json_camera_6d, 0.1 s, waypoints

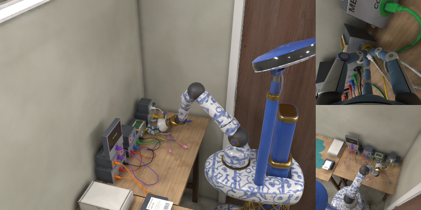R -57 158 2195, -81 27 51, 44 87 23, 9, tips 0 -11 145, 12 3 145, -13 3 145. Base. Camera 2189, -4 -84 -54
{"arm": {"position": [-0.057, 0.158, 2.195], "rotation": [0.380, -0.415, 0.827, 0.438, 0.868, 0.235], "gripper": 0.009, "thumb": [0.000, -0.011, 0.145], "index": [0.012, 0.003, 0.145], "middle": [-0.013, 0.003, 0.145]}, "base": [0.000, 0.000, 0.000]}

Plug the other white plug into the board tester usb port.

{"arm": {"position": [-0.058, 0.160, 2.196], "rotation": [0.378, -0.414, 0.828, 0.442, 0.866, 0.232], "gripper": 0.000, "thumb": [0.000, -0.011, 0.145], "index": [0.009, 0.004, 0.144], "middle": [-0.009, 0.004, 0.144]}, "base": [0.000, 0.000, 0.000]}
